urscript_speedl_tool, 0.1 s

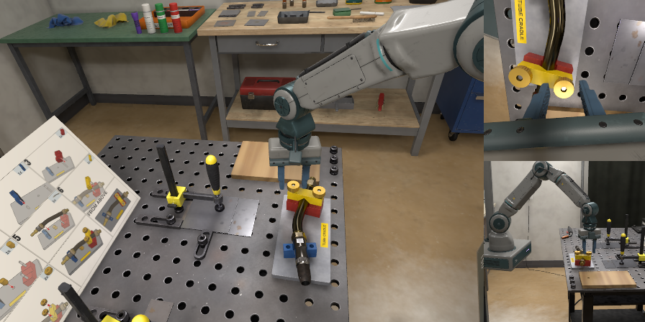R 80 534 577, -1 100 0, -100 -1 2, 42. Base. Camera 626, -5 62 78, 100 8 0

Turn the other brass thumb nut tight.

speedl(in_tool([0.000, 0.000, 0.000, -0.01, -0.04, -2.07]), a=5)
rq_move(157)
set_base([0.000, 0.000, 0.00])
